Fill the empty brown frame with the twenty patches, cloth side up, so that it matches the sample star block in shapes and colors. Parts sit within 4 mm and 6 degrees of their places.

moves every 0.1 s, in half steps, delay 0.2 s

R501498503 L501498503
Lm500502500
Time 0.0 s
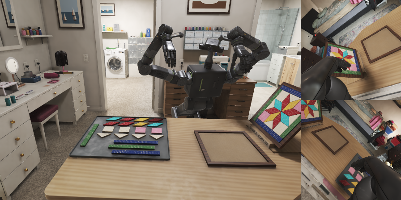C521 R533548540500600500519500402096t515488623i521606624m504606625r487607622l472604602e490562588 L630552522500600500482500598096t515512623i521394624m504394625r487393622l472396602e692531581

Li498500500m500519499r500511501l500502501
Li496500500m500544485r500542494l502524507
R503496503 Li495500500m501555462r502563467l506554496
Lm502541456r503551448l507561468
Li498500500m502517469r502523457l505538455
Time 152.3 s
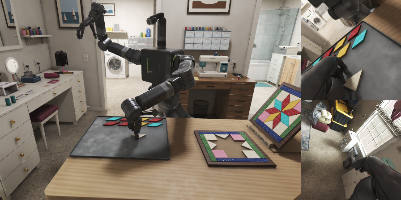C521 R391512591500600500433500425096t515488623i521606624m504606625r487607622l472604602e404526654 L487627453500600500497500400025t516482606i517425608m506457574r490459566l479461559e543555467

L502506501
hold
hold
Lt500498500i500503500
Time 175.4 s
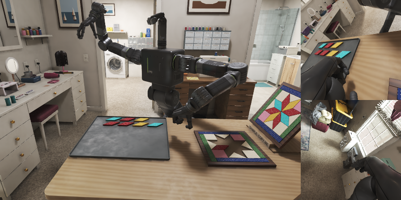C521 R391511591500600500433500426096t515488623i521606624m504606625r487607622l472604602e404526654 L538616463502600501570499428026t516482606i516424608m506457574r490460566l479461559e612551485

L407504565e456492467
L410510563e449496464
L416516557499502502500
L429524550
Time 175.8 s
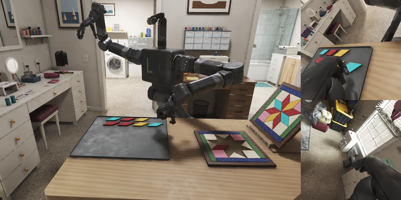C521 R391512591500600500433500426096t515488623i521606624m504606625r487607622l472604602e404526654 L517617478502600501569499427026t516482606i516424608m506457574r490460566l479461559e603549478

L450530536
L469532524501500503500
L487522508
hold
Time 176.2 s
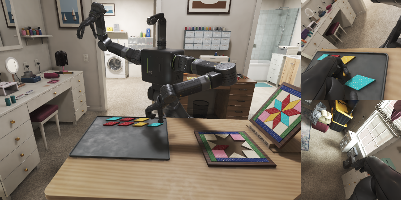C521 R391512591500600500433500425096t515488623i521606624m504606625r487607622l472604602e404526654 L508623485501600500568499427026t516482606i516424608m506457574r490460566l479461559e593550473

hold
hold
L509508505499500502500
L514516509
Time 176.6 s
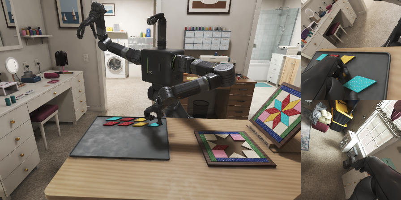C521 R391511591500600500433500425096t515488623i521606624m504606625r487607622l472604602e404526654 L507624485501600501568500427026t516482606i516424608m506457574r490460566l479461559e593551473

L513520506
L506516502
L500516500
L500512500
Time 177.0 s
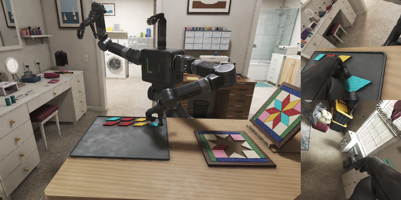C521 R391511591500600500433500426096t515488623i521606624m504606625r487607622l472604602e404526654 L509628486500600500568500427026t516482606i516424608m506457574r490460566l479461559e595552474

L500506500
hold
hold
Lt501495500i501505500
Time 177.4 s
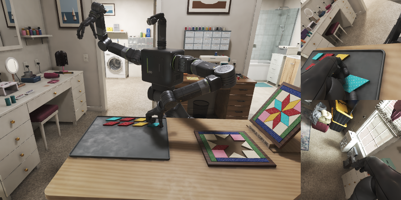C521 R391512591500600500433500426096t515488623i521606624m504606625r487607622l472604602e404526654 L509629486500600500568500427026t516482606i516424608m506457574r490460566l479461559e594553473

hold
Li501505500
Lt500502500i500501500
Lt499500500i500503499m500500499r500500499l500500499
L501500498t499498499i500504498m500500497r500500497l500500497
L501498498t500497499
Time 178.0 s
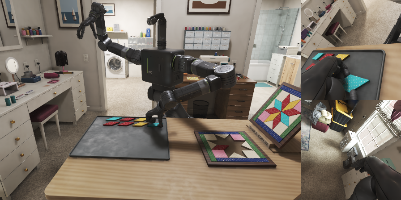C521 R391512591500600500433500426096t515488623i521606624m504606625r487607622l472604602e404526654 L509629486500600500568500427022t517480607i517428608m506457574r490460566l479461559e594552473

L500492500t501496499i501504499m500500497r500500497l501500497
L500484500m500500497r500500497l501499498
L500474500m500500497l501499498
L505466497500502500500t500496499m500500497r500500497l500500498
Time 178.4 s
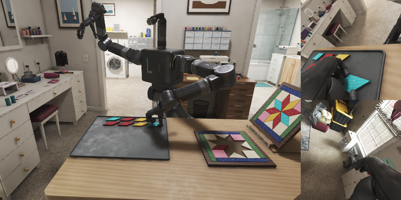C521 R391512591500600500433500426096t515488623i521606624m504606625r487607622l472604602e404526654 L509628486500600500568500427020t517479607i517429607m506457570r490460562l479461556e594552473

L515460492500504500500
L531460481500508500500m500499497r500499498l500499498
L550464470500514500500
L568470459501520498500e537488521
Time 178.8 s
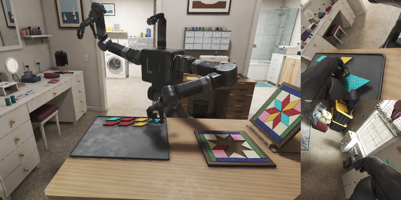C521 R391512591500600500433500426096t515488623i521606624m504606625r487607622l472604602e404526654 L512620484500600500566500425020t517478607i517429608m506457566r490460559l479460553e598551475

L583478451501524498500r499499499l500499499
L589488447501526498500
L592496444501526496500
L589500445501526496500
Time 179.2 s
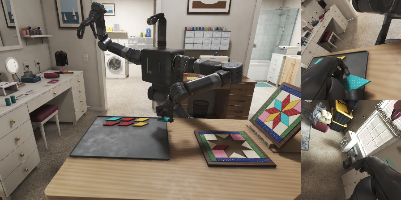C521 R391511591500600500433500425096t515488623i521606624m504606625r487607622l472604602e404526654 L530616473500600500551500414021t517478607i517429608m506456565r490458558l479459552e606550480

L589502445501526496500
L591502446501526496500
L591500446501526496500
L591500446499526496500
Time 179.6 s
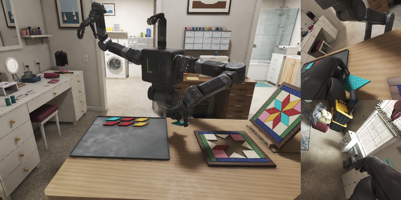C521 R391511591500600500433500426096t515488623i521606624m504606625r487607622l472604602e404526654 L549616462501600501535500406021t517478607i517429608m506456565r490458558l478459552e610550483

L589500445499528496500
L589504445499528496500
L589506445499526496500
L586514448499524496500e490496491
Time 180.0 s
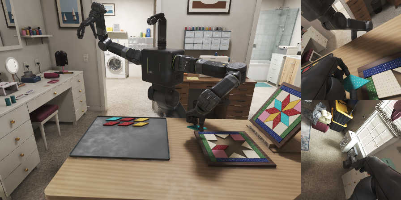C521 R391511591500600500433500426096t515488623i521606624m504606625r487607622l472604602e404526654 L568616451503600501517500401021t517478607i517429608m506456565r490458558l478459552e611551484

L579522452499524496500e485498489
L560528463499520497500e482502484
L540534475499512497500e483506486
L520528485499506497500e487502489
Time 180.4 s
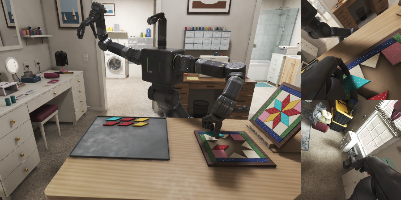C521 R391511591500600500433500425096t515488623i521606624m504606625r487607622l472604602e404526654 L582621443504600500502500400021t517478607i517429608m506456565r490458558l478459552e609551482

L508516494
hold
hold
hold
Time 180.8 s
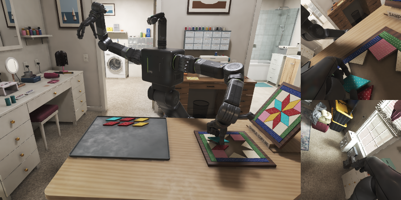C521 R391511591500600500433500425096t515488623i521606624m504606625r487607622l472604602e404526654 L584624441505600500501500400021t517478607i517429608m506456565r490458558l478459552e607551481

hold
hold
hold
L497498501
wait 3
L499502497501500503500
L499506496500500506500
L501510498
L500510500
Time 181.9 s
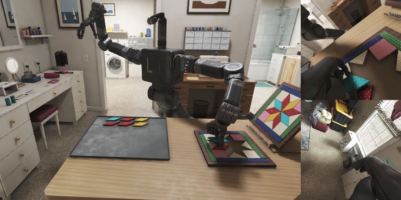C521 R391511591500600500433500426096t515488623i521606624m504606625r487607622l472604602e404526654 L584625441503600500501500400021t517478607i517429608m506456565r490458558l478459552e607551481

L499510502
L497508501
L497504501
L496502501
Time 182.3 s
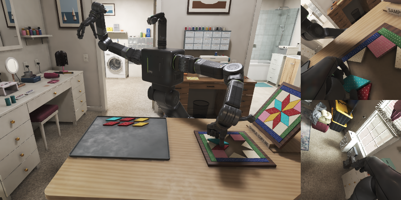C521 R391511591500600500433500426096t515488623i521606624m504606625r487607622l472604602e404526654 L584627441502600500501500400021t517478607i517429608m506456565r490458558l478459552e606552481

hold
L496500501t500497499i500503500
Lt500499500i500501500
Lt500501500i500499500
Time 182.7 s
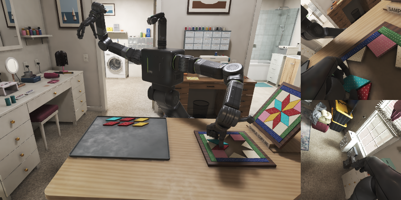C521 R391511591500600500433500425096t515488623i521606624m504606625r487607622l472604602e404526654 L584627441502600500501500400021t517478607i517429607m506456565r490458558l478459552e606552480

Lt500502500
Lt500503500i500498500
Li500498500
hold
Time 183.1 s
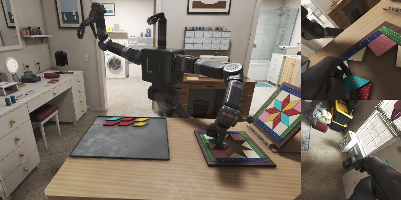C521 R391511591500600500433500425096t515488623i521606624m504606625r487607622l472604602e404526654 L583628441502600500501500400022t517479607i517429607m506456565r490458558l478459552e606552480

Lt499501500i499498500
Li499498501
hold
Li500498501
L500498500
L500490500
L497480501t500501500i499497501
L488468505m500500503r500500502l500501502
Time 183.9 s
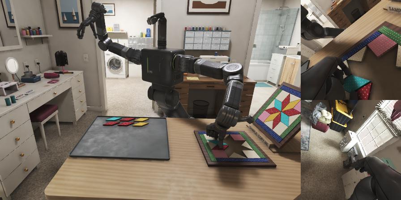C521 R391511591500600500433500426096t515488623i521606624m504606625r487607622l472604602e404526654 L584627441502600500501500400026t516481606i517425608m506456565r490458558l478459552e606552480

L475460511i500499500m500501506l500500503
L452458518i500501499m500501507r501503504l500500503
L430462528m500500506r501502504l500500503
L411474534502502501500t500499500l501503504
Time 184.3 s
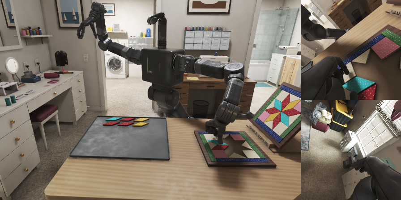C521 R391511591500600500433500426096t515488623i521606624m504606625r487607622l472604602e404526654 L580621442502600500501499400027t516482606i516424608m506457569r490459560l478459554e608550482

L399484539r500500502l501502503
L394492541m500500501r499499503l501501503
L396496542r499500502e464490476
L396498542r500499501l500500501e459492476
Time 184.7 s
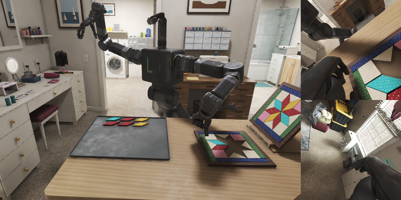C521 R391511591500600500433500426096t515488623i521606624m504606625r487607622l472604602e404526654 L559616451502600500500500400026t516481606i516425607m506456574r490461564l479461559e604550479

L394498541499502502500r500499501e454496474
L396500542e444498471
L397498540
L397498540
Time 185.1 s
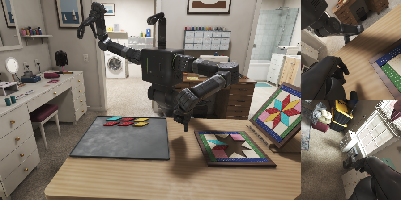C521 R391511591500600500433500426096t515488623i521606624m504606625r487607622l472604602e404526654 L540616458502600500499500400025t516481606i516425607m506456574r490460566l479461560e594549473

L398498542501502503500
L396498542
L397500540e420500480
L397500540e415496485
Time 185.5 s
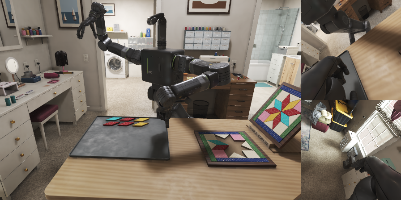C521 R391511591500600500433500426096t515488623i521606624m504606625r487607622l472604602e404526654 L516616468501600500498500400025t516481606i516425607m506456574r490459566l479461560e580549468

L398498541e415500489
L398498542499502502500e410502494
L398502542e408504499
L397502540e406506505
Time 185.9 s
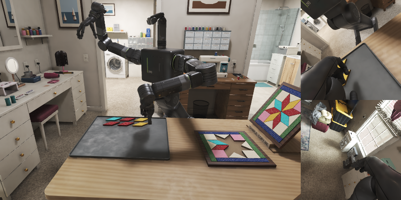C521 R391512591500600500433500425096t515488623i521606624m504606625r487607622l472604602e404526654 L497616475501600500498500400025t516481606i516425607m506456574r490459566l479461560e561549466

L401508539e404510511
L410516538501502503500e411516515
L420520533e422518519
L446530523e446522516
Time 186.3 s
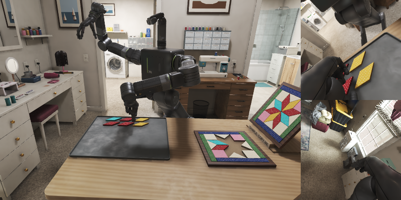C521 R391512591500600500433500426096t515488623i521606624m504606625r487607622l472604602e404526654 L473618485501600500496500400025t516481606i516425607m506456574r490459566l479461560e541551468

L468532513e467520512
L488522505
L497506501
hold
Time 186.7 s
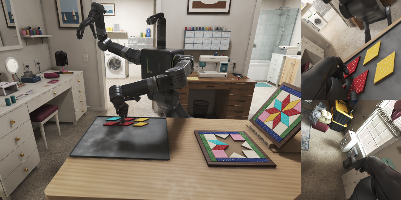C521 R391512591500600500433500426096t515488623i521606624m504606625r487607622l472604602e404526654 L464624488501600501496501400025t516481606i516425607m506456574r490459566l479461560e532555470

hold
hold
hold
L504498499
L506498500
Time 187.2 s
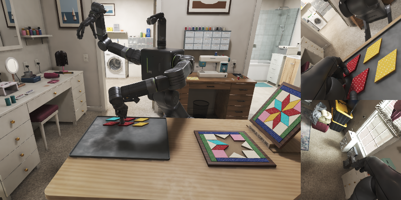C521 R391512591500600500433500425096t515488623i521606624m504606625r487607622l472604602e404526654 L464624488500600501496501400025t516481606i516425607m506456574r490459566l479461560e532555470

L506498500
hold
hold
hold
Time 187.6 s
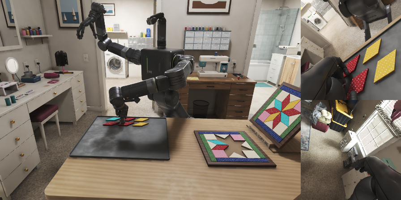C521 R391512591500600500433500426096t515488623i521606624m504606625r487607622l472604602e404526654 L465624488500600501496501400025t516481606i516425607m506456574r490459566l479461560e533555470

L509506499
L516516497497500501500
L513520498
L506518500
L502514501
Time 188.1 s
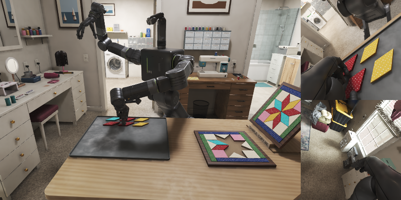C521 R391512591500600500433500426096t515488623i521606624m504606625r487607622l472604602e404526654 L467627487500600499496499400025t516481606i516425607m506456574r490459566l479461560e534556470

L502510501
L502504501
hold
Li500500501
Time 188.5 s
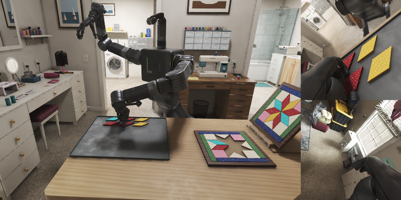C521 R391512591500600500433500425096t515488623i521606624m504606625r487607622l472604602e404526654 L466629488500600500496500400025t516481606i516425607m506456574r490459566l479461560e534557470

Lt500498500i500502501
Lt500496500i500504501
L503502499i501505500
Li501505500
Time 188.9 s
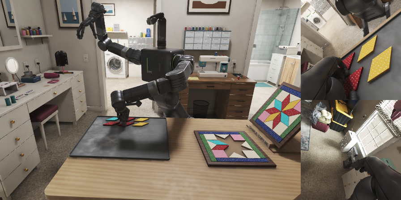C521 R391512591500600500433500426096t515488623i521606624m504606625r487607622l472604602e404526654 L466629488500600500496500400022t516479606i517427608m506456574r490459566l479461560e534558470

Lt500502500i500501500
Lt500500499i500503499m500500499r500500498l500500499
Lt500498499m500500497r500500497l501500497
L503496499t501496499i501504499
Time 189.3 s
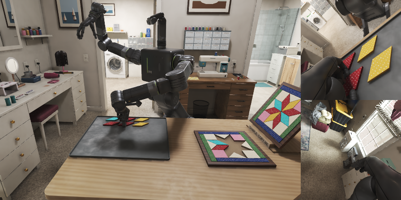C521 R391512591500600500433500426096t515488623i521606624m504606625r487607622l472604602e404526654 L466629488500600500496500400021t516479606i517429607m506456574r490459565l479461559e534558470

L503490499m500500497r500500497l501500497
L502480501m500500497r500500497
L504470501t500496499m500500497l500500498
L513460498500496500500i500505499m500500497r500500497l500500498e517474493
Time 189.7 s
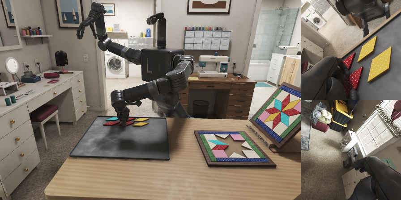C521 R391512591500600500433500425096t515488623i521606624m504606625r487607622l472604602e404526654 L467628487500600499496499400020t517478606i517429608m506456570r490460562l479461556e534557470

L528456492500490500500e535470488
L552458483500482500500m500500497r500499498l500499498e569472482
L575466476501474498500e592478482
L596476470503466499500e616480485
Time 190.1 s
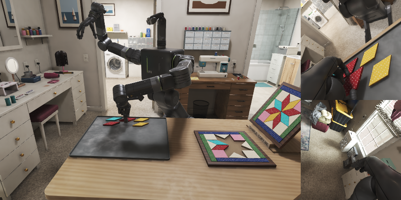C521 R391512591500600500433500425096t515488623i521606624m504606625r487607622l472604602e404526654 L471619486500600499503499400020t517478606i517429608m506456567r490460559l479461554e542551467

L605482467502462501500m500499499r500499499l500499499
L610490466500460500500
L610496466501460498500
L610500466501460498500
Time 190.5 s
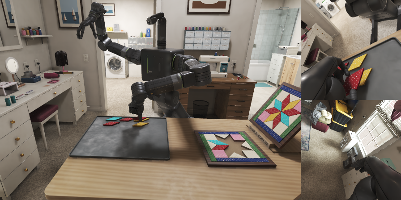C521 R391512591500600500433500425096t515488623i521606624m504606625r487607622l472604602e404526654 L492616479500600500529500404021t517478606i517429608m506456565r490458558l478459552e569549466

L610500464501460498500e626500539
L610498464501458498500e619498547
L608498466502460501500e612502556
L608500466503460499500e604508561
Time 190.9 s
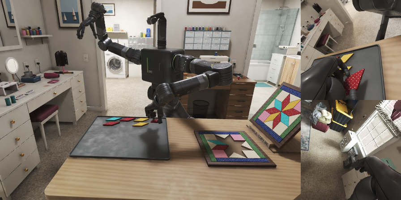C521 R391511591500600500433500425096t515488623i521606624m504606625r487607622l472604602e405526654 L515616472501600500555499417021t517478606i517429608m506455564r490458558l478459552e595549474

L609498464501460498500
L609498464501460498500
L610500466501460498500
L608500466501460498500
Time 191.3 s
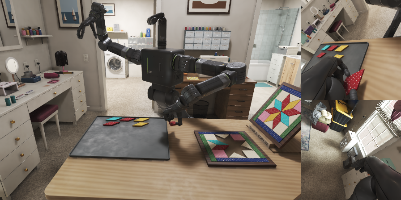C521 R391511591500600500433500425096t515488623i521606624m504606625r487607622l472604602e404526654 L540616464501600502579500439021t517478606i517429608m506455565r490458558l478459552e615550487

L606500465501460498500
L607498463501460498500e550510565
L607498463500460500500e543512562
L606504465500460500500e535512555
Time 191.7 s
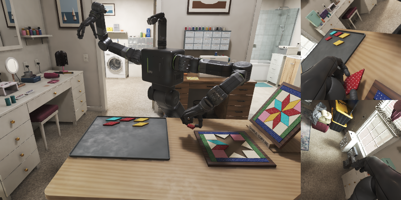C521 R391512591500600500433500426096t515488623i521606624m504606625r487607622l472604602e404526654 L563616457501600502593500464021t517478606i517429608m506455565r490458558l478459552e627552502

L606508465501460498500e528508549
L597518468503464499500
L583524472501468498500
L559532479501478498500
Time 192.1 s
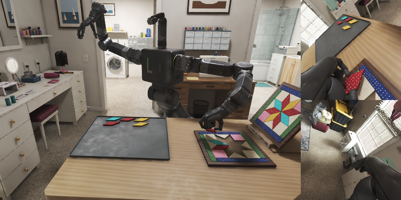C521 R392511591500600500433500425096t515488623i521606624m504606625r487607622l472604602e404526654 L582618451500600503599501488021t517478606i517429608m506455565r490458558l478459552e633554512

L536532486501486498500
L513520492
L503508497498498499500
hold
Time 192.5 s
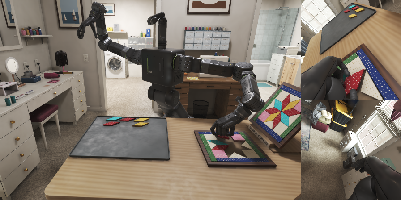C521 R392511591500600500433500426096t515488623i521606624m504606625r487607622l472604602e404526654 L591624448500600504600500500021t517478607i517429608m506455565r490458558l478459552e634554513

L497498501
L497498501503500499500t499497499i501505498
L496498499509500499500
L495500496515502501500
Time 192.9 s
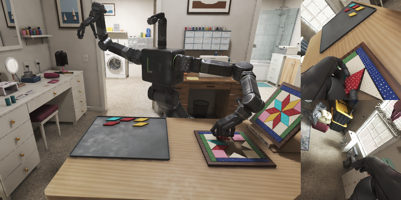C521 R392511591500600500433500425096t515488623i521606624m504606625r487607622l472604602e404526654 L591624448500600504600500500021t517478607i517429608m506455565r490458558l478459552e634554513

L495502496519502500500
L496502499520502498500
L496502499520502498500
L496502499519502500500
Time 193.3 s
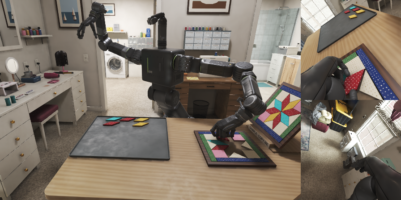C521 R391511591500600500433500426096t515488623i521606624m504606625r487607622l472604602e404526654 L591624448500599516600500499021t516478607i517429608m506455565r490458558l478459552e631553507

L496506499513502500500
L498510499
L500512500
L498508499
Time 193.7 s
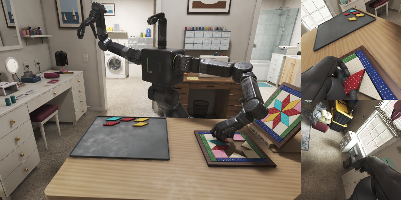C521 R391511591500600500433500425096t515488623i521606624m504606625r487607622l472604602e404526654 L590626448501597524600500497021t516478607i517429608m506455565r490458558l478459552e628553502

L497504501
L499502502
hold
Lt500498499i501504499
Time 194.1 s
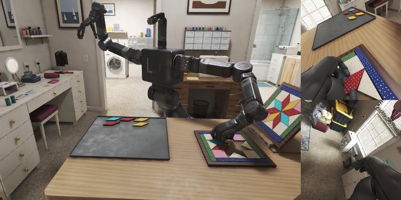C521 R392511591500600500433500426096t515488623i521606624m504606625r487607622l472604602e404526654 L590627449501597524600500498021t516478607i517429608m506455565r490458558l478459552e627553502

Lt500499500i500501500
Lt500501500i500499500
Lt500502500i500498500
Lt500503500i500497500
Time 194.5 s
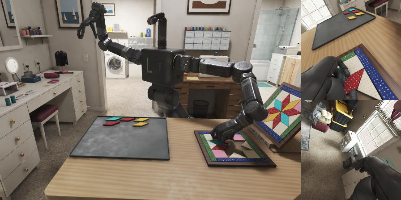C521 R391511591500600500433500426096t515488623i521606624m504606625r487607622l472604602e404526654 L591627449501597524600500498021t517478607i517429608m506455565r490458558l478459552e627553502

hold
hold
hold
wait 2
L496500501i499499501
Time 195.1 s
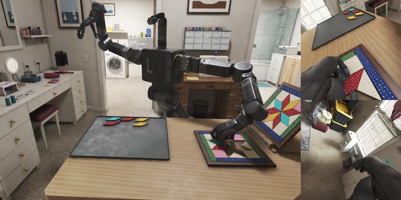C521 R392511591500600500433500425096t515488623i521606624m504606625r487607622l472604602e404526654 L591627449501597524600500498025t517481607i517427608m506455565r490458558l478459552e627553502

L494500500
Li499498501
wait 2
L498492499
L496482501t499501500i499497501
